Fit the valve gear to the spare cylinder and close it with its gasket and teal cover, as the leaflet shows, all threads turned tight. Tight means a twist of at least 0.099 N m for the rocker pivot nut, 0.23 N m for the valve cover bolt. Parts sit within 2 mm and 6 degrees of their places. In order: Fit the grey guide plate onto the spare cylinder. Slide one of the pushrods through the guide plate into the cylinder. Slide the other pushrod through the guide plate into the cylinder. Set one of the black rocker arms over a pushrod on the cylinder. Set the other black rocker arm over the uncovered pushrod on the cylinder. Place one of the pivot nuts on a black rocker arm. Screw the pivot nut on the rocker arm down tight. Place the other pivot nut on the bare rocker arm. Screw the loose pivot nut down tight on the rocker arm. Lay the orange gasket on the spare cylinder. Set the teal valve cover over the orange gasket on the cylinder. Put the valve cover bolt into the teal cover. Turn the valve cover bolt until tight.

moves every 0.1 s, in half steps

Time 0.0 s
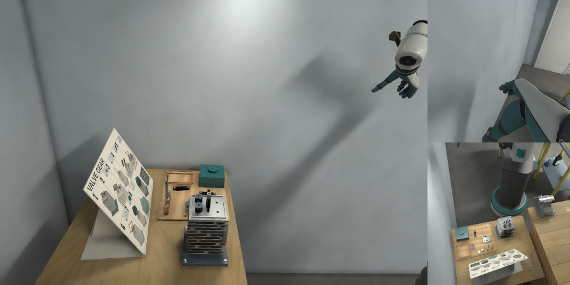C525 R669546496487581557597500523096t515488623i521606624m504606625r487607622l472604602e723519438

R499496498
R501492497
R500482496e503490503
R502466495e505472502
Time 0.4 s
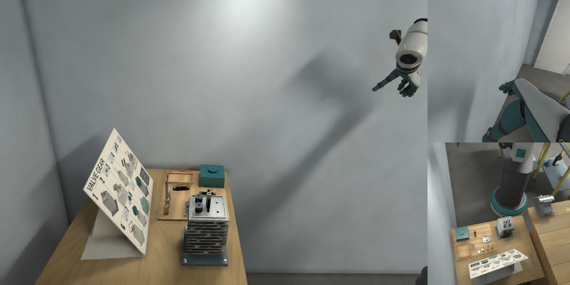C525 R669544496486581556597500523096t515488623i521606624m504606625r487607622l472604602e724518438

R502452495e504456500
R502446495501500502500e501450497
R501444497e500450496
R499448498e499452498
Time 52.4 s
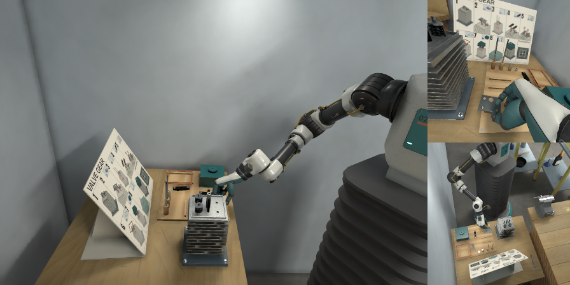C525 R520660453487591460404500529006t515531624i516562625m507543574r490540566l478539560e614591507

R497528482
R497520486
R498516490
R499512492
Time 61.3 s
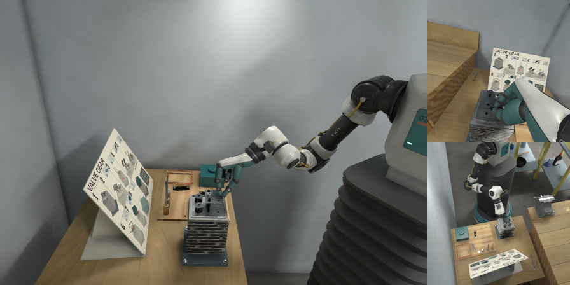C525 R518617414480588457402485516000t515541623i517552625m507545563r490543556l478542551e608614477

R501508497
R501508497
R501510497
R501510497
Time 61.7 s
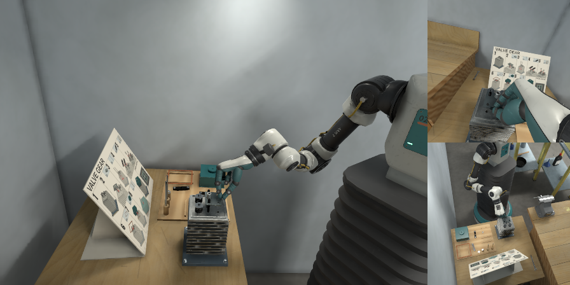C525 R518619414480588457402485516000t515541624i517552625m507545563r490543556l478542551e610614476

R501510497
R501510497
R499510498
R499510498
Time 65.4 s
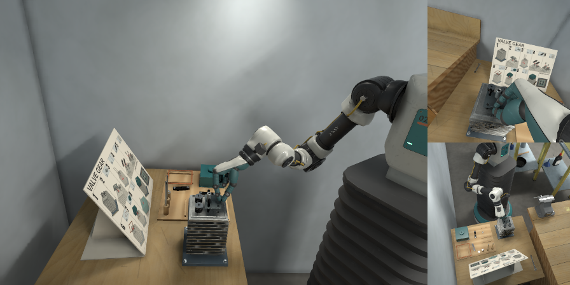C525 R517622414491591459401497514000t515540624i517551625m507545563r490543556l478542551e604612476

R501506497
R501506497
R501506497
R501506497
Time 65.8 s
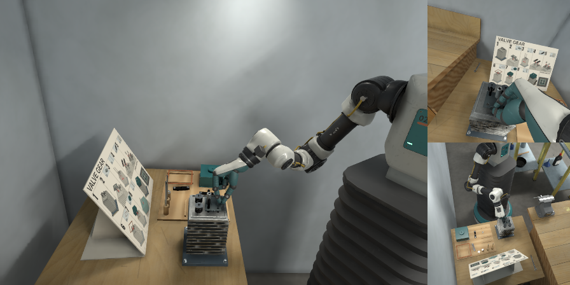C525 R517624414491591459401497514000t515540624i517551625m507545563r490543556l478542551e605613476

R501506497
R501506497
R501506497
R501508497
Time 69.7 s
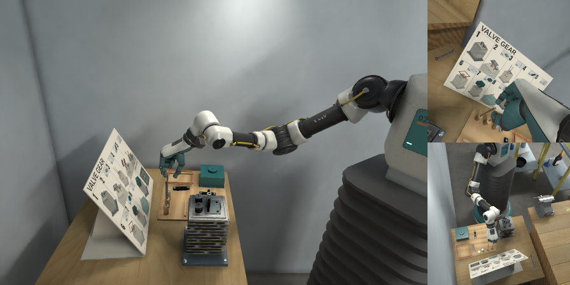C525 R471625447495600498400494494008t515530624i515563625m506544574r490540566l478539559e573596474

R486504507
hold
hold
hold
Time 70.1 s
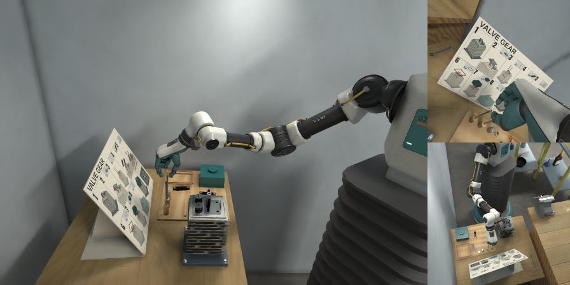C525 R469626448494600500400494493008t515530624i515563625m506544574r490540566l478539559e572596472

hold
R503498501
hold
hold
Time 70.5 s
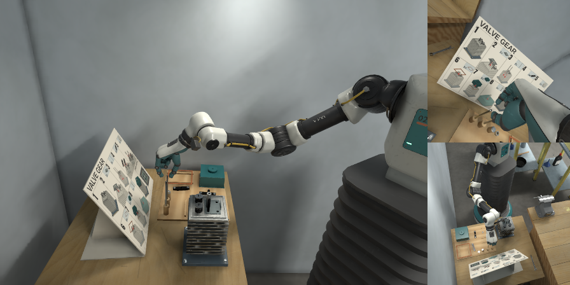C525 R469626448494600500400494493008t515530624i515563625m506544574r490540566l478539559e572596472

hold
R503510501
R503526501498500501500
R502528499
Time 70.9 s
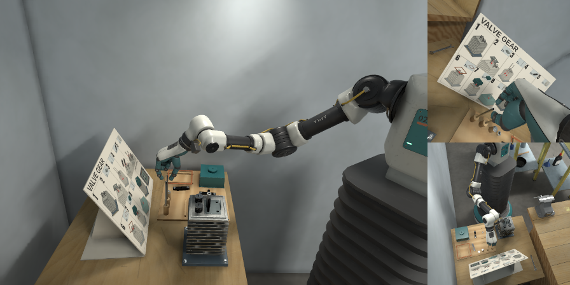C525 R469630449494600499400494493008t515530624i515563625m506544574r490540566l478539559e573597472

R502520499
R501514497501500502500
R502512499
R502506499
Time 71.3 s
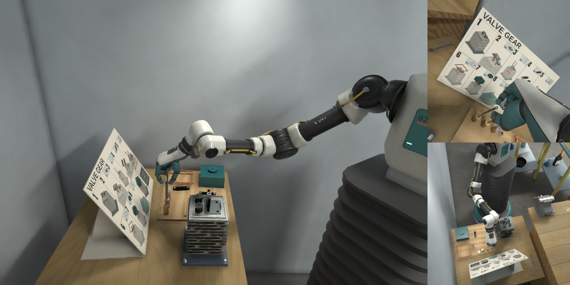C525 R469634449493600500400493493008t515530624i515563625m506544574r490540566l478539559e574598471

hold
hold
Rt500503500i500496500
hold
Rt500503500i500496500
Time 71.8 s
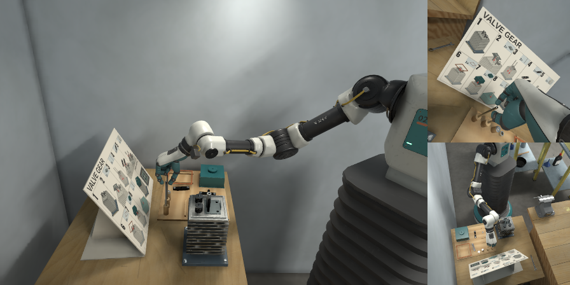C525 R469634449493600500400493493005t515532624i516560625m506544574r490540566l478539559e574598471

Rt500503500i500496500
Ri500496500
Rt500503500i500495500
Rt500503500i501495500
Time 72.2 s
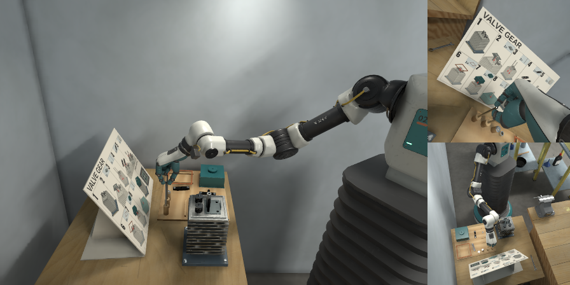C525 R469634449493600500400493493000t515535624i516556626m506544574r490540566l478539559e574598471

Rt500503501i501495500
Rt500501500i500497499
Rt501505498i501494497m500500499r500500499l501500499
Rt501510496i502490495m500500497r500500497l501500497
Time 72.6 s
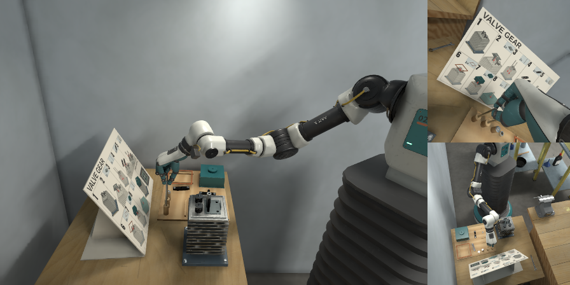C525 R469634449493600500400493493000t515535625i517552626m506544574r490540565l479539559e574598471

Rt502513495
Rt502515495i502490496m500500497r500500497l501500497
Rt502513496m500500497r500500497l500500498
Ri501487496m500500497l500500498
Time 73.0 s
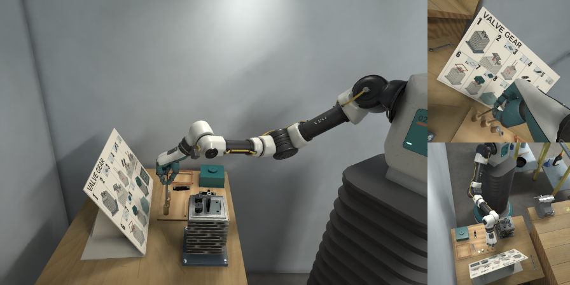C525 R469634449493600500400493493000t515538623i517553626m506544570r490540561l479539555e574598471

Rt501511497m500500497r500500497l500500498
hold
R504492499t502512496m500500497r500501497l500501498
R504478499
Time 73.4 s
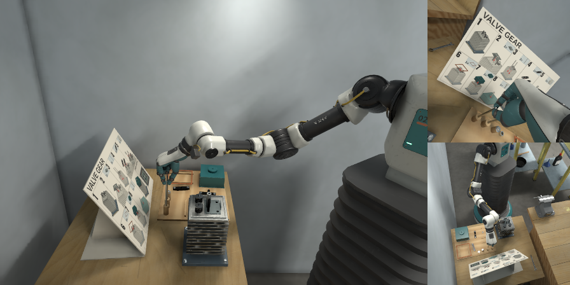C525 R469634448493600499400493493000t515537624i516552626m506544567r491540558l479540553e574598471

R504462499m500500497l500501498
R505444496r499501499
R510432492500498500500
R521424482500492500500m500501499r499501499l500501499
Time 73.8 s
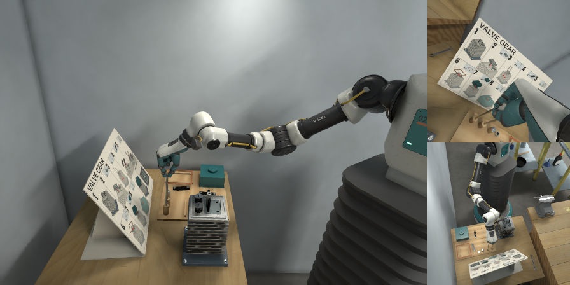C525 R470624448493600500401493493000t515537624i516552626m506544564r490542557l478541551e573596474

R534422470500486500500
R544420462500480500500
R550420458499478498500
R552420457499478498500
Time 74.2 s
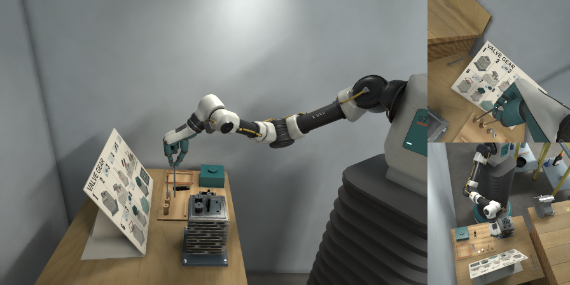C525 R478607441493600499402493480000t515537624i516553626m506545563r490542556l478542551e572591480

R552420455500478500500
R551420453500478500500
R553422452499478498500
R556428449499476498500
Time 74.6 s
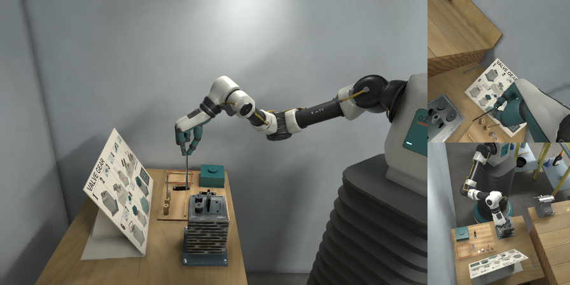C525 R489592431493600498407493465000t515537624i516553626m506545563r490542556l478542551e570586484

R559432448499474498500
R563440445499472498500
R564450442500472500500
R565476439500472500500
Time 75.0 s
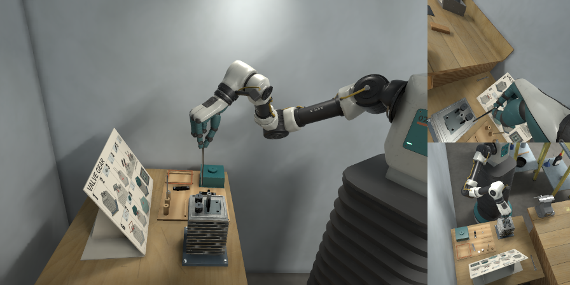C525 R502579420494600496415493447000t515537624i516553626m506545563r490542556l478542551e566584481

R565506439500472500500
R559540446499474498500
R548556456499478498500
R529540474
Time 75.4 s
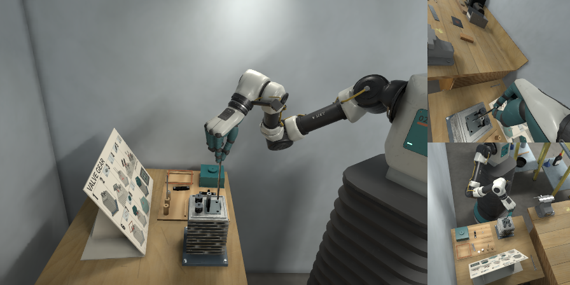C525 R514586410495600495427493432000t515537624i516553626m506545563r490542556l478542551e571593475

R511514489500496500500
hold
hold
R501496497
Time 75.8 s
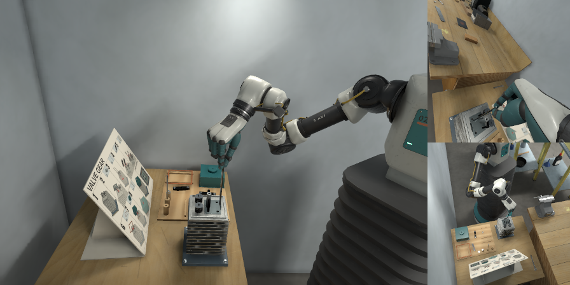C525 R515588409495600495428493431000t515537624i516553626m506545563r490542556l478542551e572595474

hold
hold
hold
hold
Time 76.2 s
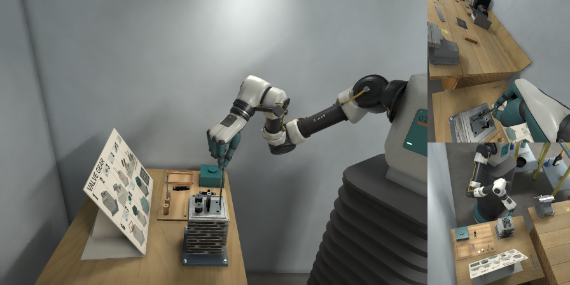C525 R515588408495600495428493431000t515537624i516553626m506545563r490542556l478542551e572595474

hold
hold
Rt503512496r500501500
hold
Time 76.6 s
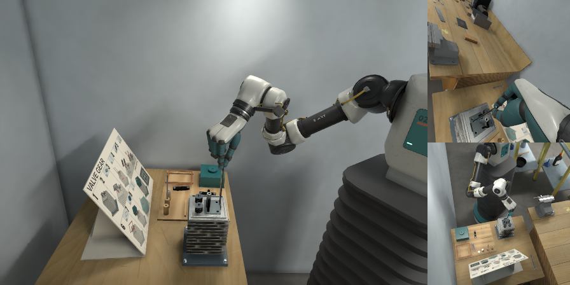C525 R515588408495600495428493431000t515537624i516553626m506545563r490542556l478542551e572595474

R503498497499500503500
R503500497495500504500
R501502497495500504500
R501504497494500502500
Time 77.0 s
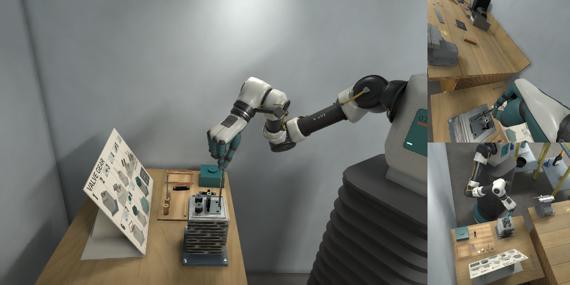C525 R515589408493600493428490431000t515537624i516553626m506545563r490543556l478542551e573594477

R501504497496500501500
R501504497
R500506496
R500506496
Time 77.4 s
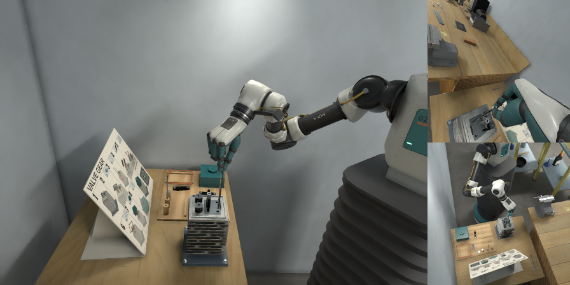C525 R515591408493599491428489432000t515537624i516553626m506545563r490543556l478542551e574594479

hold
hold
hold
hold
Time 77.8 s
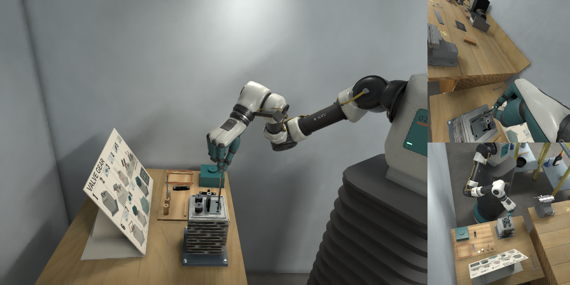C525 R515591408493599491428489432000t515537624i516553626m506545563r490543556l478542551e575594479

R501498497
R499500498
hold
R501500497
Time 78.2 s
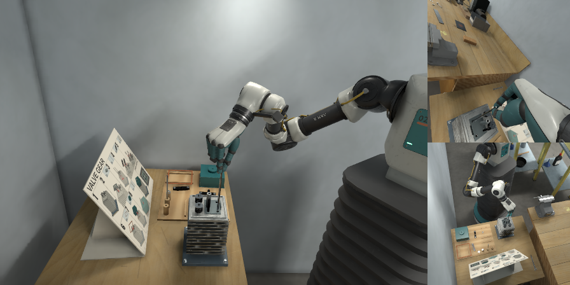C525 R514592408493599491428489432000t515537624i516553626m506545563r490543556l478542551e575594479

R503502497
hold
R501500497
R501500497
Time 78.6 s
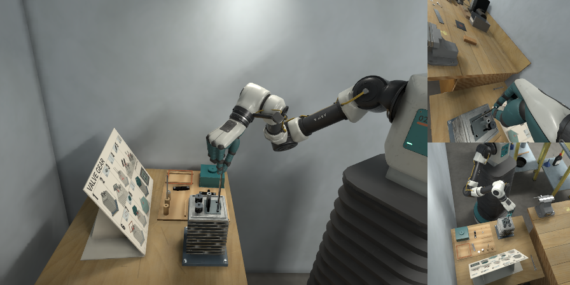C525 R514592408493599491428489431000t515537624i516553626m506545563r490543556l478542551e575595479

R501502497
R501502497
R501502497
R503502497
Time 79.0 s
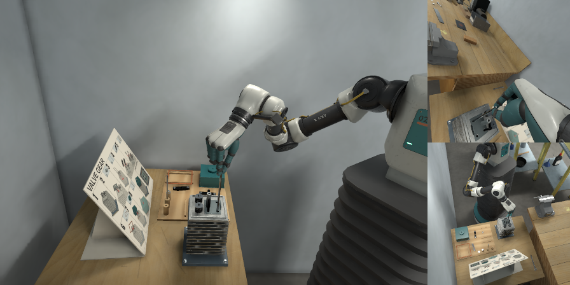C525 R514593408493599491428489431000t515537624i516553626m506545563r490543556l478542551e576595479

R503504497501500502500
R503504497
R504506499
R504508499
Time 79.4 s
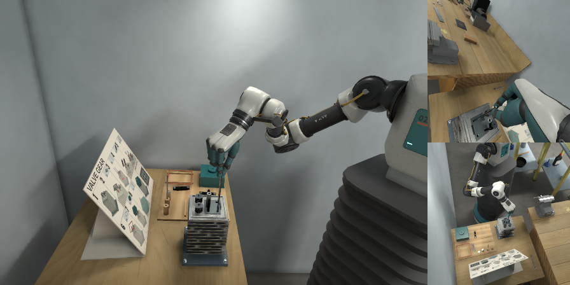C525 R514595408492599491428488431000t515537624i516553626m506545563r490543556l478542551e577596479

R503508497499500503500
R503506497
hold
R501498497
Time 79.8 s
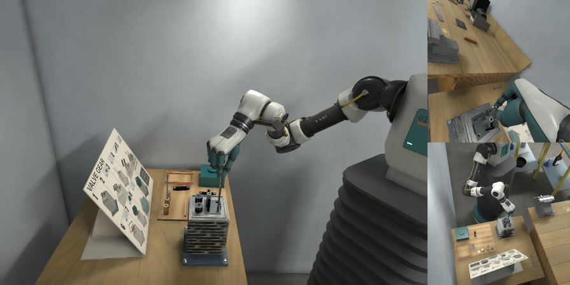C525 R515597408491599491428487432000t515537624i516553626m506545563r490543556l478542551e579597480

hold
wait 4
R502496495
hold
hold
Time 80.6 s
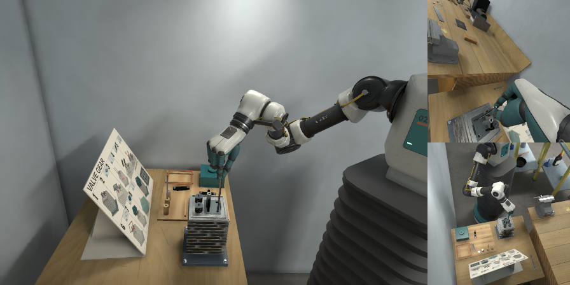C525 R515597408491599491428487432000t515537624i516553626m506545563r490543556l478542551e579597480

R501498497
R501502497
R501522497
R502544499502500499500
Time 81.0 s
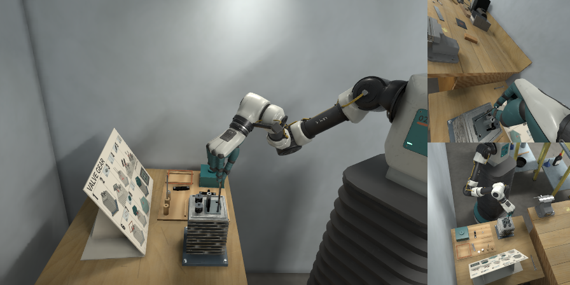C525 R514600408491599491428487431000t515537624i516553626m506545563r490543556l478542551e580599479

R502558499
R501558497
R501556497500500500500
R502554499
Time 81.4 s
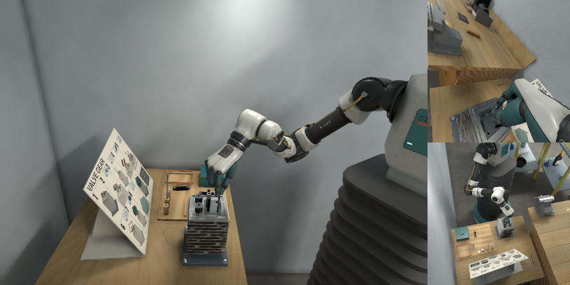C525 R514613408492599491428488431000t515537624i516553626m506545563r490543556l478542551e587605477

R502548499
R502538499
R501526497
R501520497
